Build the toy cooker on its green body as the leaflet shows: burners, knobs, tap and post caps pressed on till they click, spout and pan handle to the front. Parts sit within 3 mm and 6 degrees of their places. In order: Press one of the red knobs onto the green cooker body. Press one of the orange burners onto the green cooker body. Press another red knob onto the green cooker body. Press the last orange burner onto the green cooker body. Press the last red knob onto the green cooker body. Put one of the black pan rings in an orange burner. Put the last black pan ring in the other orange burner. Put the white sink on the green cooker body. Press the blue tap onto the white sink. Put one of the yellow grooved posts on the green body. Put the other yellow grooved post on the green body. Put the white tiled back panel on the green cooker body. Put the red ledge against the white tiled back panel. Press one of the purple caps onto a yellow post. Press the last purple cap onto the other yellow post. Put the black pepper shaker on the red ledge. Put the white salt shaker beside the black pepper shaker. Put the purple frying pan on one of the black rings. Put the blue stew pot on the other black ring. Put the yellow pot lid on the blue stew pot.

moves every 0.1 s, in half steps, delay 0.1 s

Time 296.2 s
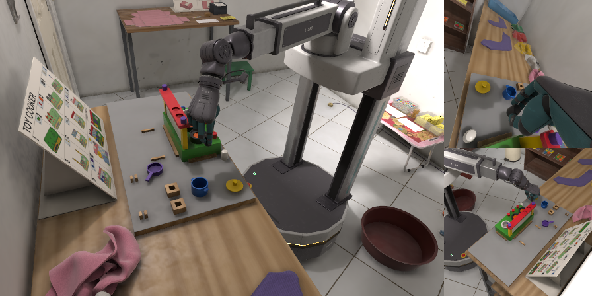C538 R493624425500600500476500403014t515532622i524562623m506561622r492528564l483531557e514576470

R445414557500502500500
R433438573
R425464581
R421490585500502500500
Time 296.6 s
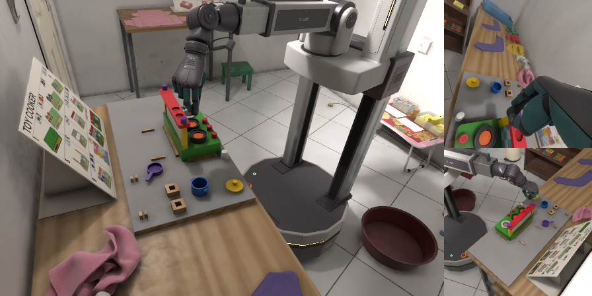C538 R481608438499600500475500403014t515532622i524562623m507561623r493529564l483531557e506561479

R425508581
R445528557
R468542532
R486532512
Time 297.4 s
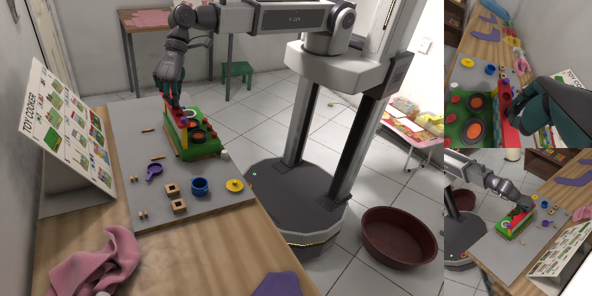C538 R467614453499600500474500403015t515532622i524562623m506561622r493529564l483531557e492565493

hold
R498500498
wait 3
R498502500
R498508500
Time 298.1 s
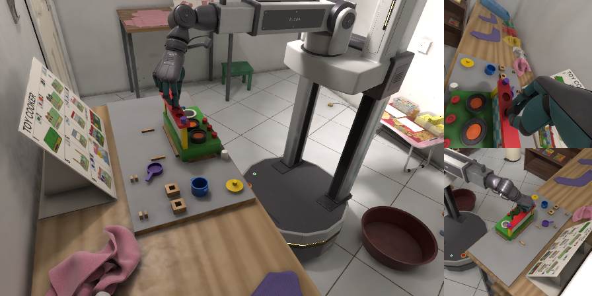C538 R467613452499600500474500403015t515532622i524562623m506561622r493529564l483531557e492565492

R500510500
R500508500
R498506500
R498504500
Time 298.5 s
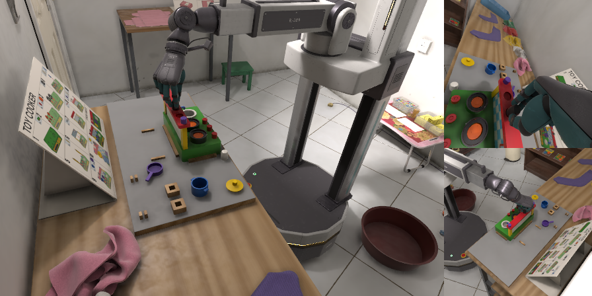C538 R467615452499600500474500403015t515532622i524562623m506561622r493529564l483531557e493566492

R498504500
R498504500
R498506500
R500508500
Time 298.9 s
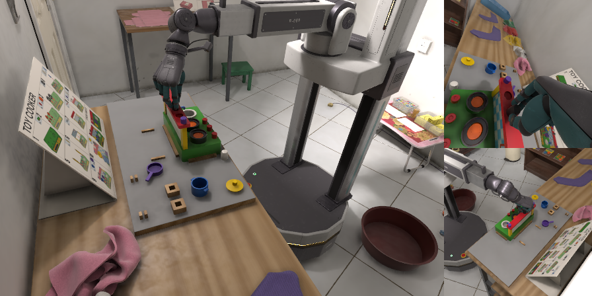C538 R467616452499600500474500403015t515532622i524562623m506561622r493529564l483531557e492567492

R500508500
hold
Rt501513496i499494499
R498500500t502514495i499493498
hold
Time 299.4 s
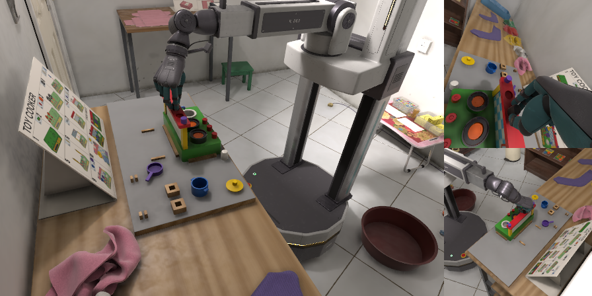C538 R467617452499600500474500403014t515532622i524562623m506561622r493529564l483531557e493568492

hold
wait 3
Rt501507498i499496499m500497499
Rt499500500i500499500m500499500r500500499
Rt500499500i500501500m500501500r500500499
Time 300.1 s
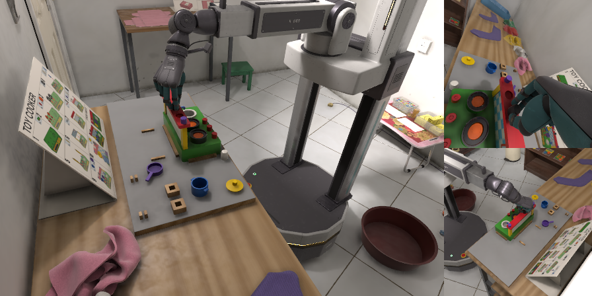C538 R467617452499600500474500403015t515532622i524562623m506561623r493529564l483531557e493568492

Rr499500500
Rt500500499i500501500m500501500r499500500
Rt500499500i500501500m500502500r500500499
Rt500496500i500505500m500505500r501500500
R498490500i500504500
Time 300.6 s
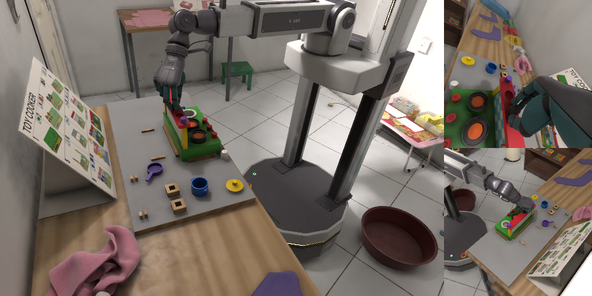C538 R467617452499600500474500403019t515530622i524564623m506563623r492529564l483531557e493568492

R500466498r500500503l500500502
R522460490500500498500r499501506l500501508
R560484473m500501500l500500506
R588518461t500497500i500503500m501503500l500501509
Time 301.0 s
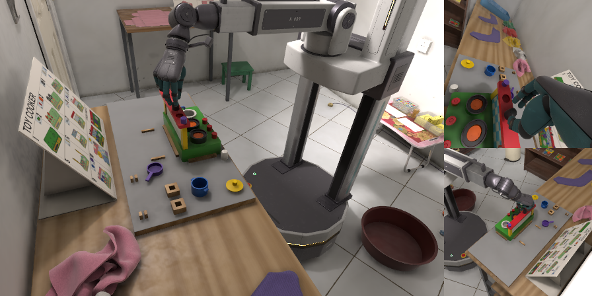C538 R469612451500600500474500403026t515527622i524568623m506568623r493529568l483531560e494563491

R596540457500498500500m501504500r499502505
R594554459l500501505
R590564461500498498500m500501500r499501503l500502504
R582574465r500500502l500501502
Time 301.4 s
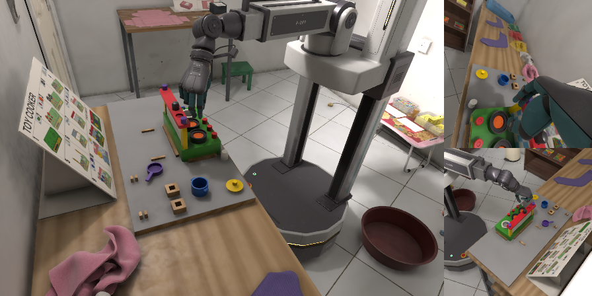C538 R488619443500600500475500403032t514524622i524571623m507571623r492531575l482531568e512569486

R570584469r500500502l500501502
R552584477
R530572486
R512550496
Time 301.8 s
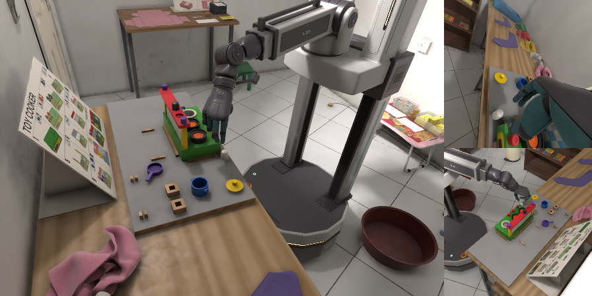C538 R504635437500600500475501403032t514524622i524571623m506572623r492531578l481532570e525583482

R502524500
hold
hold
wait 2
R496518500500498500500
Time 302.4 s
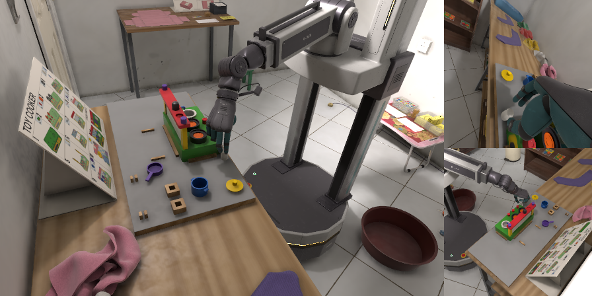C538 R506642436500600500476500403032t514524622i524571623m506571623r492531578l481532570e526588481

R496534500t501502500i500499500m500498500
R496536500498498502500t501505500i500496500m500495500
R498528502m500495500
R498514502500500500500t500504500i500496500m500495500
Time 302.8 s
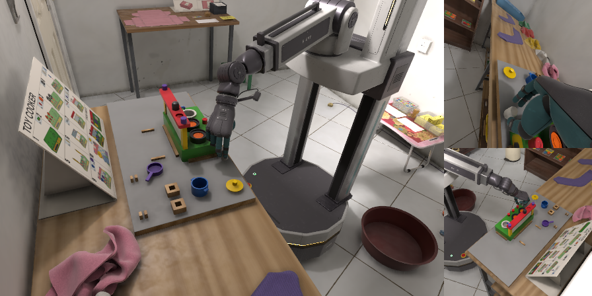C538 R505647436500600500477500403029t515526622i524570623m506569623r492531578l481532570e526592481

Rt500504500i500496500m500495500
Rt500504500i500496500m500495500
Rt500504500i500496500m500495500
Rt500499500i500495499m500499500
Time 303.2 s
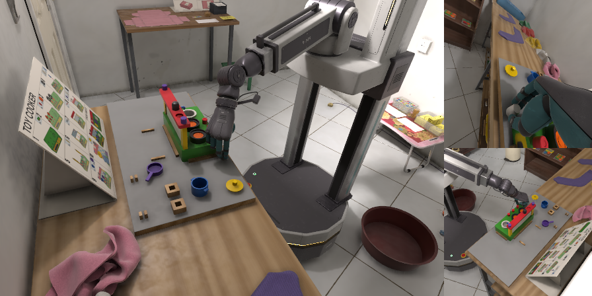C538 R505649436500600500477500403018t515531622i524565623m506563623r492531578l481532570e526594481

Rt500501499i499499500m500499499
Rt500509497i499498499m500496498r500499498l501500499
Rt501514495i499496499m499494497r500499496l502499496
Rt501513496
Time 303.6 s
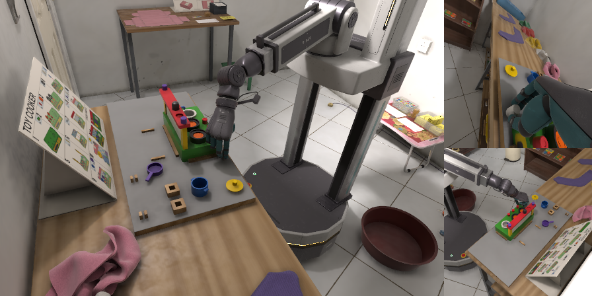C538 R505649436500600500477500403017t515531622i524563623m507562623r492531578l482532570e526594481

Rt501511497i499495499r500499496l502499496
R498496500t501510497i499494499m500494498r500499496l501499496
R498474500r500499496l501499496
R496446500500502500500r500499496l501500496
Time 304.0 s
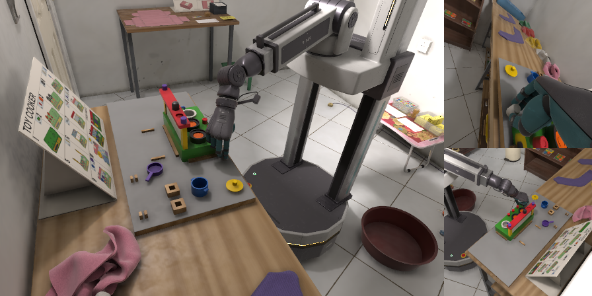C538 R505649436500600500477500403015t515533621i524563623m506561622r492530573l483531564e526594481

R486414502500506500500r500499496l501500496
R474396506500512500500t501511497r500499496
R456392510500522500500t501513496i499493498m500493497r500499496l500500497
R440398513500530500500t501514495i498492498r500500496
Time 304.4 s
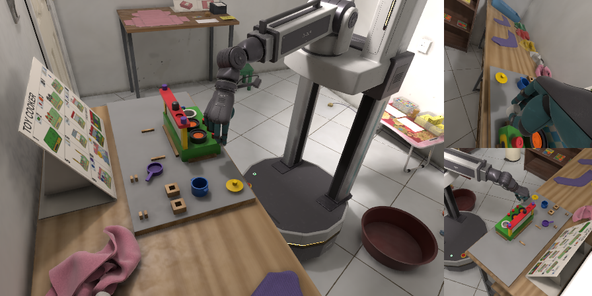C538 R502630437500600500471500404015t515533622i524563623m506561623r492529568l484530559e524576482

R422412517500540498500t501515494m500492497r500500496
R406426521500548500500
R394446523500556500500r500500497
R394466523500556500500
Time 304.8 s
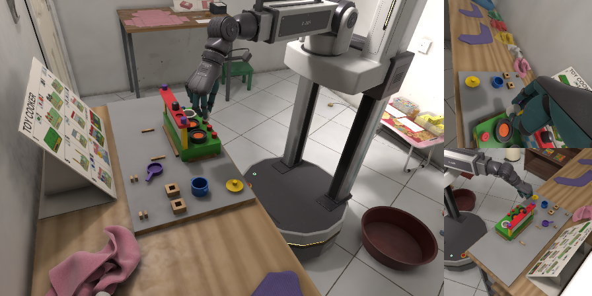C538 R488614440500600500447500415014t515533621i523563623m506561623r492528565l483531557e518565482

R420500517500542500500
R452526510502526502500
R476526504
R490512502500504502500
